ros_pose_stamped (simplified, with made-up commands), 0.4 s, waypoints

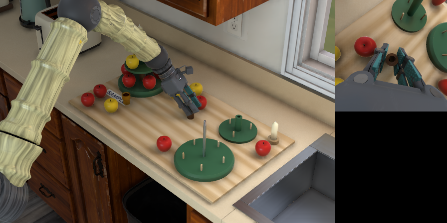R 889 -290 971, 15 -55 -82, -96 -27 0, 25. Camera -479 -1105 2112, 67 45 -59, 55 -84 -2
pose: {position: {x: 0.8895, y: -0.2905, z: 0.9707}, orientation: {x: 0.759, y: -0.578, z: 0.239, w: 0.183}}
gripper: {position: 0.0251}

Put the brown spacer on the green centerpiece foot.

pose: {position: {x: 0.8898, y: -0.2898, z: 0.9727}, orientation: {x: 0.759, y: -0.578, z: 0.239, w: 0.183}}
gripper: {position: 0.0000}
